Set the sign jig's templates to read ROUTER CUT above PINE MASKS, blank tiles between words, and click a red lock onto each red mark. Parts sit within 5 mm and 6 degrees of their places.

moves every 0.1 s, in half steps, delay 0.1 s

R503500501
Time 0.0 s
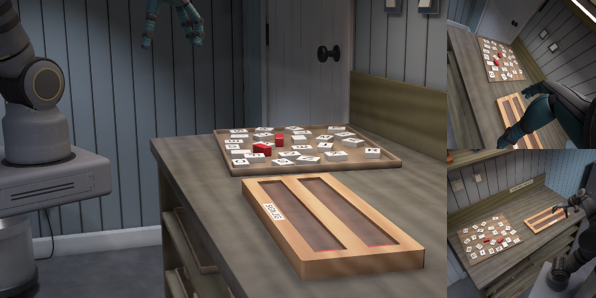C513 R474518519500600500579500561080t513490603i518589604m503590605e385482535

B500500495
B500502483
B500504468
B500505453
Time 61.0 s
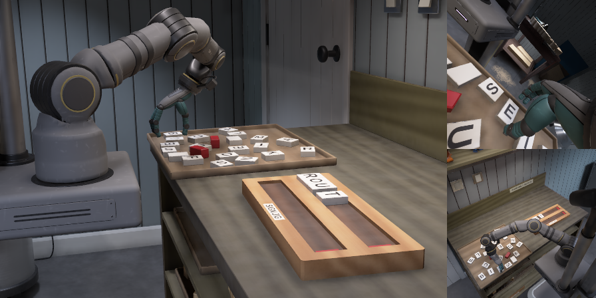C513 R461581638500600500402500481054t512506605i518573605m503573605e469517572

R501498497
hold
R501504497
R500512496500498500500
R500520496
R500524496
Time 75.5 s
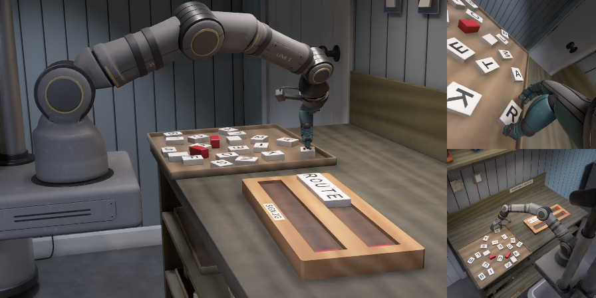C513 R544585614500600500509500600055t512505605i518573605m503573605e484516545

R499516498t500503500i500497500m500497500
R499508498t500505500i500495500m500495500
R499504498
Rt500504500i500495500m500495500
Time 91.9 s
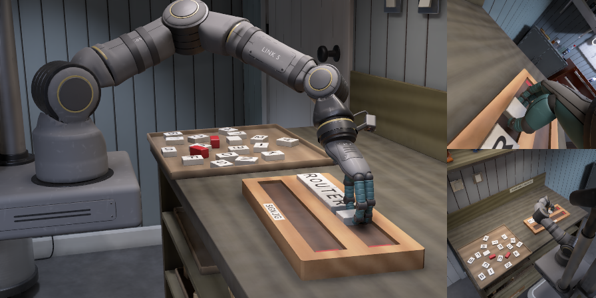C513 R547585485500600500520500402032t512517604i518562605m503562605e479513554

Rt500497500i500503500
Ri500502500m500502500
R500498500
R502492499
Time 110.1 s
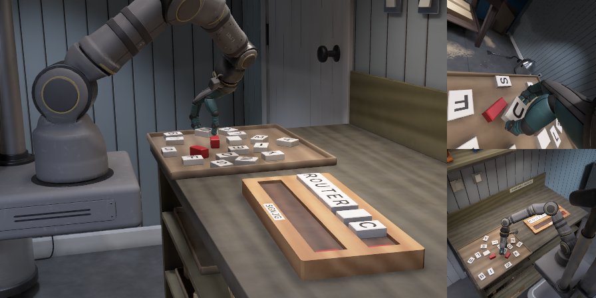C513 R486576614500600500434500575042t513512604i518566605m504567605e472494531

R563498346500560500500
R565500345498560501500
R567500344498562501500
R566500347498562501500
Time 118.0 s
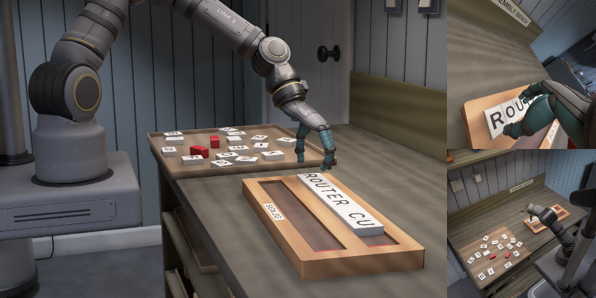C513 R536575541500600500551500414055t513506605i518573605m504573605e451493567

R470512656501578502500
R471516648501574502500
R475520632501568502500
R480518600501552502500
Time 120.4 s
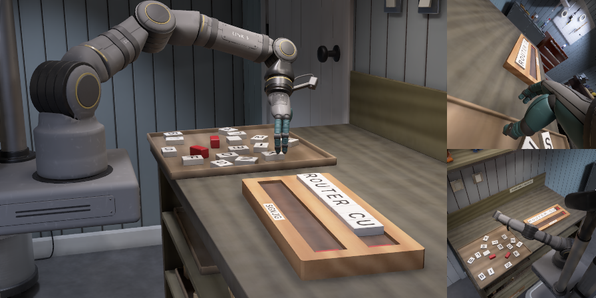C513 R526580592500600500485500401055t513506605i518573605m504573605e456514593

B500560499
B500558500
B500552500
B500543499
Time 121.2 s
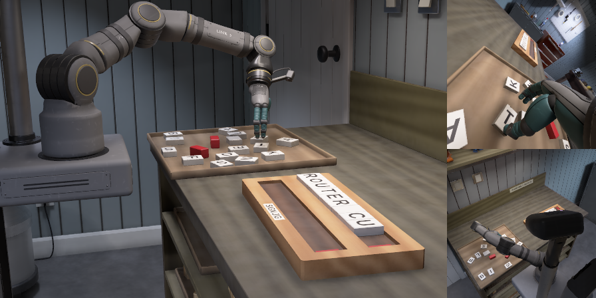C513 R518580627500600500484500401055t513506605i518573605m504573605e448513626

hold
hold
hold
hold
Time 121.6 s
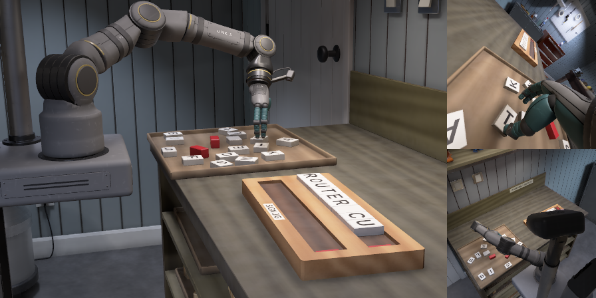C513 R518580627500600500484500401055t513506605i518573605m504573605e448514626

R499502498
R498514501
R498528505
R498536505500498500500
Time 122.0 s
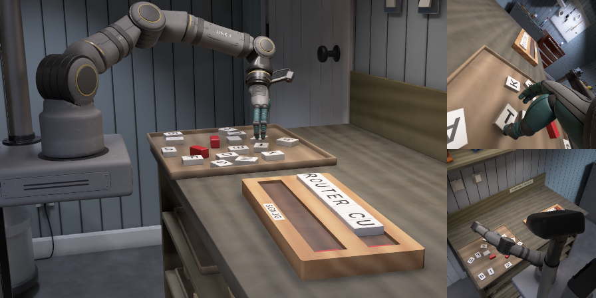C513 R518582627500600500484500401055t513506605i518573605m504573605e449515626

R499538503
R498530501
R499522498t500502500i500498500m500497500
R499512498t500504500i500496500m500495500
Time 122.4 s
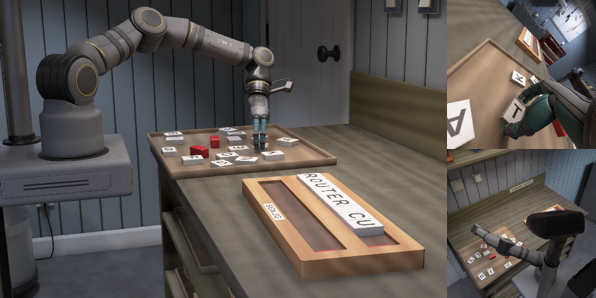C513 R517588628500600500485500401054t513506605i518573605m504573605e449517627

R501506497t500504500i500495500m500495500
Rt500504500i500496500m500495500
Rt500504500i500495500m500495500
Rt500504500i500495500m500495500
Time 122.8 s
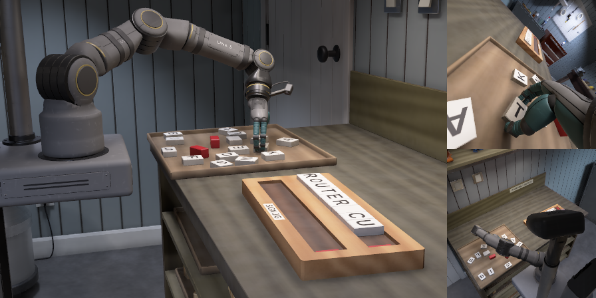C513 R517588628500600500485500401044t513510605i518567606m504567606e449517627

Rt499500500i500499500m500499500
Rt500505499i500498499m500499499
Rt500511499i500495499m500497499
R499488498t501515498i500492499m500496499
R501476497m500495499
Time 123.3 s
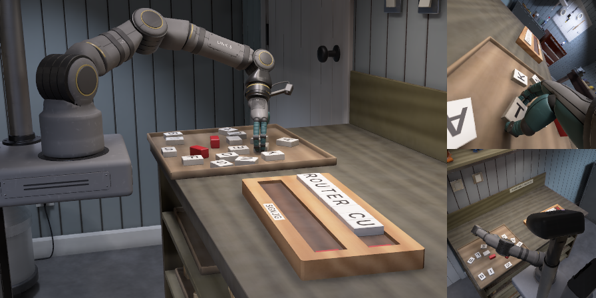C513 R517588628500600500485500401043t513511604i518566605m504566605e449517627

R501460497t501514498i499490499m500494499
R503452492500498500500
R505450472500490500500
R510452445500478500500
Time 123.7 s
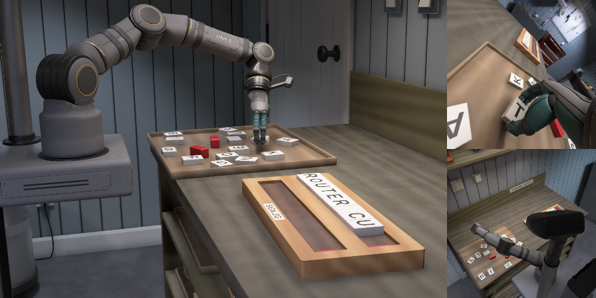C513 R518582627500600500486500401042t513511604i517566605m503566605e448513626

R517462408500464500500
R524474375500450500500
R527488351500442500500
R529496342500436500500
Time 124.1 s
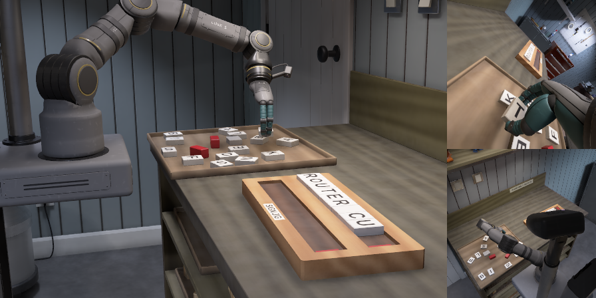C513 R521576611501600500509500400042t513511604i517566605m503566605e443501621

R531498336498434501500
R533500336498434501500
R532500334500434500500
R530500335500434500500
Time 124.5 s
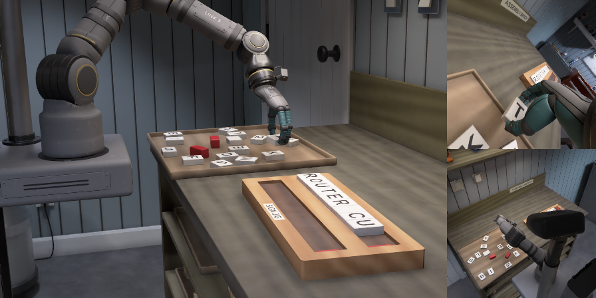C513 R526576582500600500547500412042t513511604i517566605m503566605e443490609

R531500336499434498500
R531500343499436498500
R529498352499442498500e527480362
R528496364501446497500e519490359
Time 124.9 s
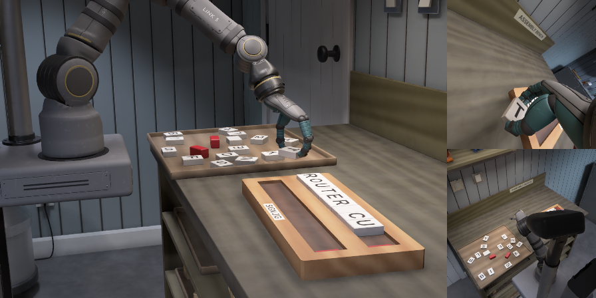C513 R531576555499600500577501437042t513511604i517566605m503566605e449485587

R527494371501450497500e510502359
R526496374499450498500e504516355
R525496372499450498500e500530357
R529500366501446497500e501550354
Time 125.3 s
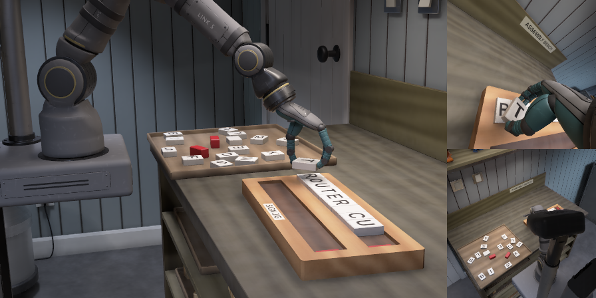C513 R536576532499600499593501464042t513511604i517566605m503566605e451487562

R532502353503440497500
R532508349503440497500
R530510354503442497500
R521512383501454497500
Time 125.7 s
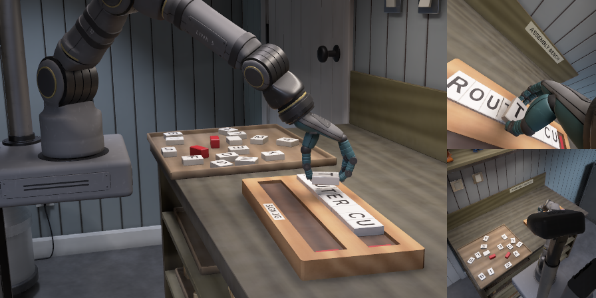C513 R541577507499600500600501498042t513511604i517566605m503566605e453503538

R513510417499468498500
R506506455499482498500
R502502481
hold
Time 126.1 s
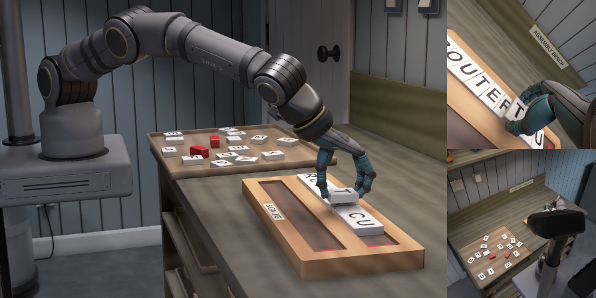C513 R543578493500600500599500517042t513511604i517566605m503566605e457517532

hold
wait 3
R502500504
hold
hold
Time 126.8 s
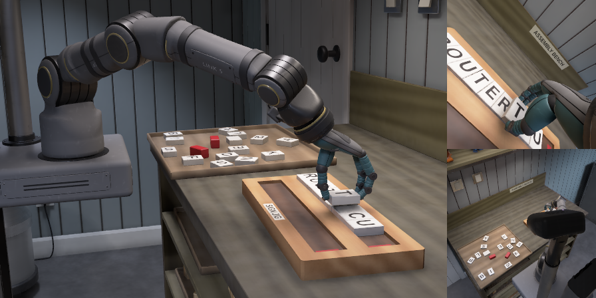C513 R543578493501600500599499517042t513511604i517566605m503566605e457517532

hold
B500498500
B500489500
Rt500514498i500491499 B500475500
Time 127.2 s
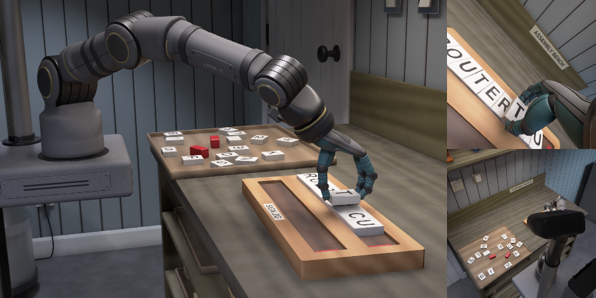C513 R544578492501600500599499517042t513511604i517566605m503566605e457517530

R500502496 B501460500
B501451499
B500449499
B500454500
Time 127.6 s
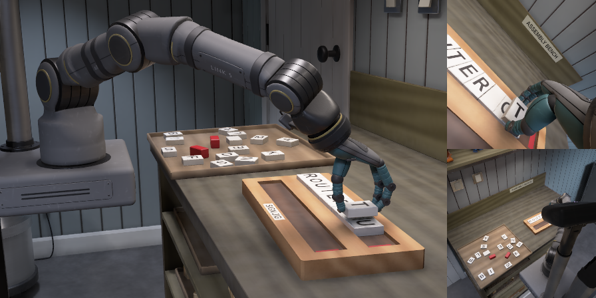C513 R548579472500600500599500517042t513511604i518566605m503566605e461517511

B500466500
B500483500
hold
hold
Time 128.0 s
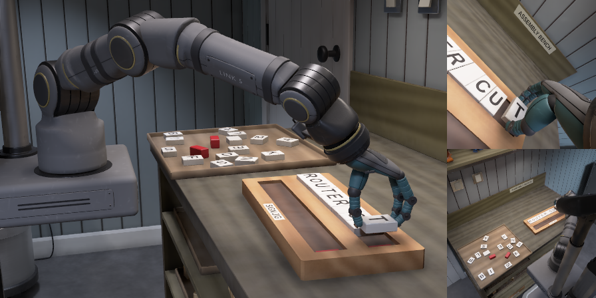C513 R550579463501600500599499517042t513511604i518566605m503566605e463517502

hold
hold
hold
hold
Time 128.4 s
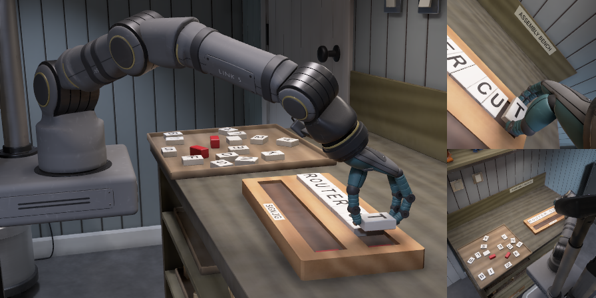C513 R550579463501600500599499517042t513511604i518566605m503566605e463517502

R500510504
R499520507500498500500
R498522510
R499518507
R500512504
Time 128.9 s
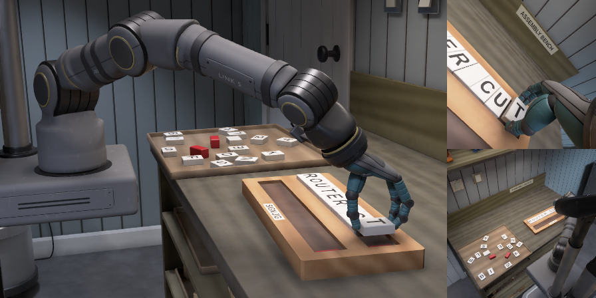C513 R550582464501600500598499518042t513511604i518566605m503566605e463517502

R501510502t500511499i500493499m500496499
Rt500504500i500498500m500499500
R501504502t500499500i500501500m500501500
Rt500499500m500501500
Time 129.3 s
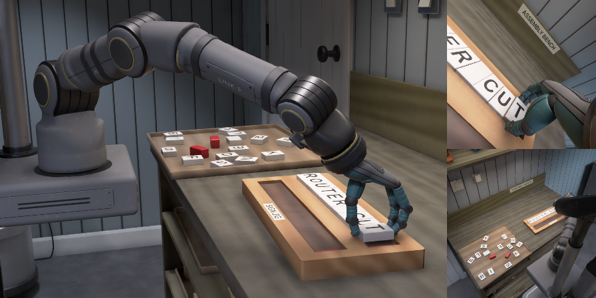C513 R550583465501600500598499518043t513510605i518566605m503566605e463518502

Rt500498500i500502500m500502500
Rt500498500i500502500m500503500
Rt500495500i500506500m500505500
Rt500497500i500505500
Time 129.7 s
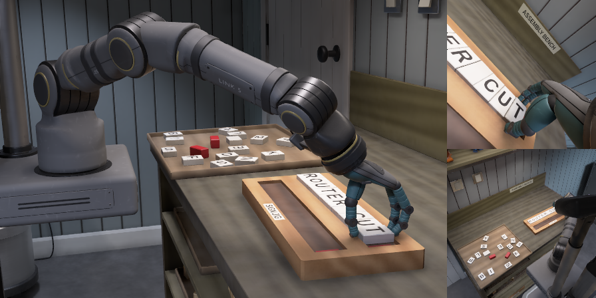C513 R550584465501600500598499518048t513508605i518569605m503569605e463518502

Rm500503500
R500496500
R500490500
R500482504
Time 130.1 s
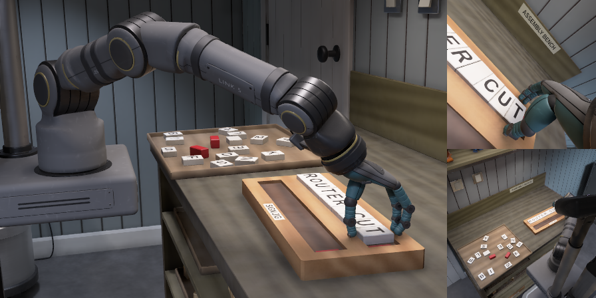C513 R550583465501600500598499518055t513505605i518573605m503573605e463517502

R499474512
R497468532500498500500
R492468563500496500500
R487472601500492500500t500505500i500495500m500495500
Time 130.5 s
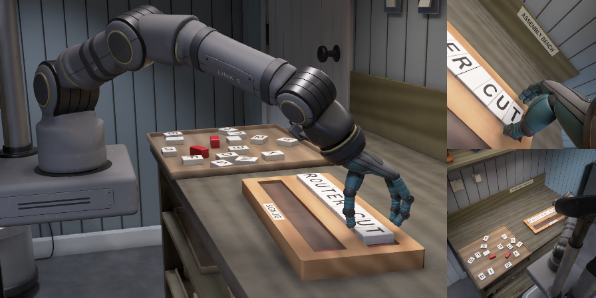C513 R550579468501600500598499518055t513505605i518573605m503573605e461511504

R480480634500490500500
R477488656500488500500t500505500m500495500
R475494666501488502500t500501500i500499500m500499500
R474500668501488502500t500506500i500496500m500498500
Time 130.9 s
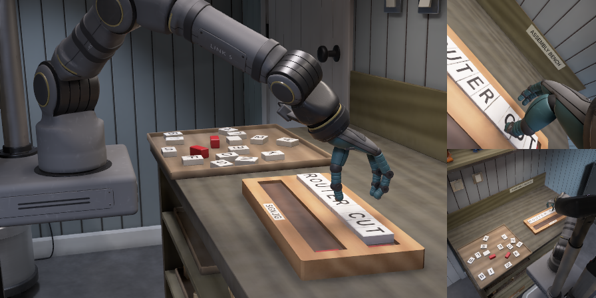C513 R547575491501600500597499524045t513510605i518568605m503568605e455495513

R472502669501488502500t500499500i500499500m500499500
R471502667501488502500t500505500i500496500m500497500
R469500668501488502500t500500499i500500499m500499500
R469500668501488502500t500501500i500501500
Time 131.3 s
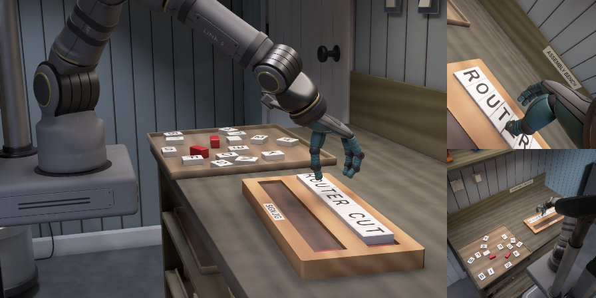C513 R542576521501600500595499531040t513513605i518565605m503566605e452487523

R468500666500488500500t500499500i500501500m500501500
R468500666500488500500
R466500665500490500500
R463500664501490502500
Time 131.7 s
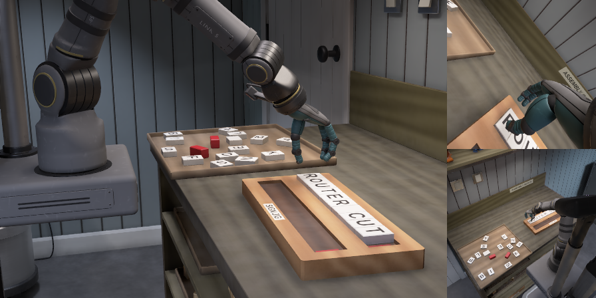C513 R536576551501600499593500538041t513513604i518566605m503566605e450482535

R463500664501488502500
R460500663502488499500
R459500664502488499500
R456500663500488500500
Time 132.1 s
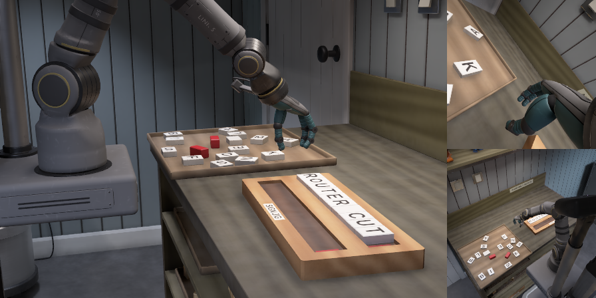C513 R529576580501600500590500544041t513513604i518566605m503567605e449480549

R455498666500488500500
R452498665500488500500
R450498666500488500500
R448500665500488500500
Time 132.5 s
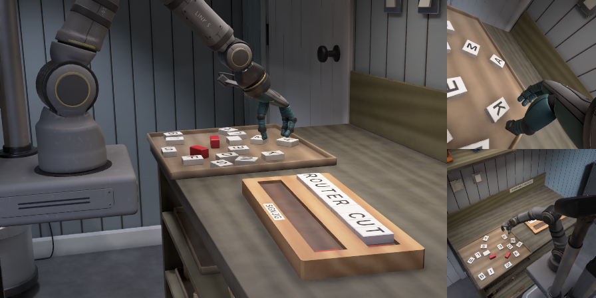C513 R522576609500600499587500550041t513513604i518566605m503567605e445481566

R445500664502488499500
R445500664502488499500
R444500662502488499500
R443504660500488500500
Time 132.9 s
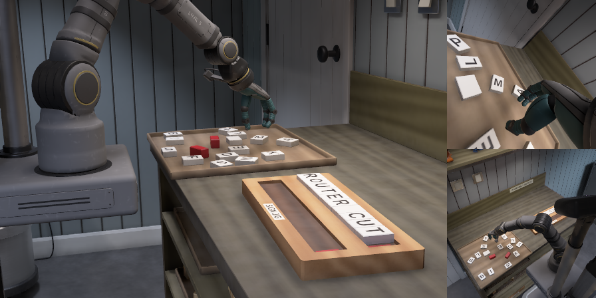C513 R512576638500600500583500556041t513513604i518566605m503567605e440487581

R443512658500488500500
R443520654500488500500
R449524642502490499500
R456524619502490499500
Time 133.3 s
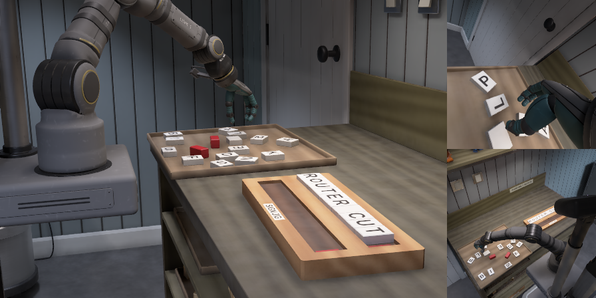C513 R502578666500600499579500561041t513513604i518566605m503567605e437499596

R469520582
R480512549
R492506521
R499500507
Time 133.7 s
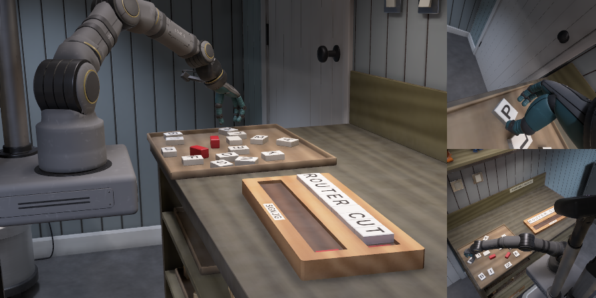C513 R497582680501600499577500564041t513513604i518566605m503567605e437506601

hold
hold
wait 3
R503498497
hold
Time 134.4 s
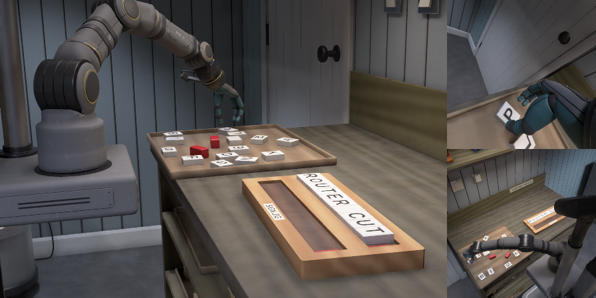C513 R497582681501600500577500564041t513513604i518566605m503567605e437507601

hold
hold
R498510496
R498520496500498500500
R498530496
